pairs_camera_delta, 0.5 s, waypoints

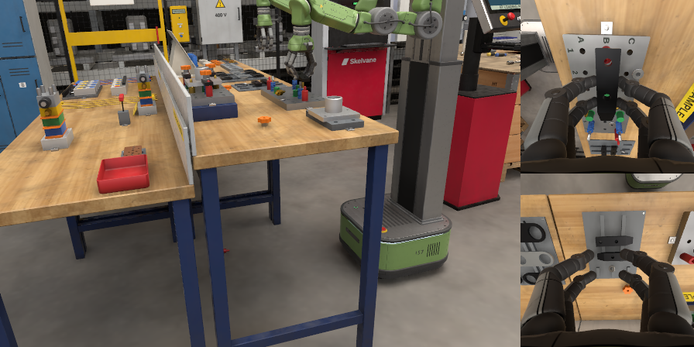R 23 -626 2005, 4 93 37, 28 34 -90, 36, tips 19 -26 146, 18 26 147, -18 26 147, -18 -26 146. L 153 -378 1557, 2 88 48, -96 15 -23, 23, tips 19 19 145, 18 -20 146, -18 -20 146, -18 19 145. Base. Camera 1225, -4 -93 -37

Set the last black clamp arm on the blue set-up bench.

R: position x=-1 y=+0 z=+0 grip=-1 thumb thumb_x=+0 thumb_y=+0 thumb_z=+0 index index_x=+0 index_y=+0 index_z=-1 middle middle_x=+0 middle_y=+0 middle_z=+0 ring ring_x=+0 ring_y=+0 ring_z=+0 | L: position x=-48 y=+65 z=-96 rotation rx=-4.5 ry=+0.8 rz=-1.6 grip=-23 thumb thumb_x=+0 thumb_y=-30 thumb_z=-16 index index_x=+0 index_y=+42 index_z=-26 middle middle_x=+0 middle_y=+42 middle_z=-25 ring ring_x=+0 ring_y=-41 ring_z=-24 | base forward=+0 left=+0 turn_left=+0.0
